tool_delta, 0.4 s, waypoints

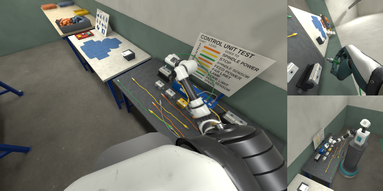R 182 466 611, 7 77 63, -69 -42 59, 3, tips 18 34 106, 19 58 108, 7 45 63, -10 42 56, -22 42 51. Base. Head -18 55. Camera 730, 0 82 57, 100 0 0

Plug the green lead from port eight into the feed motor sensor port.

R500499499500500501497t503524484i505477483m500499501r500500500l500500500 B466487383 E500500
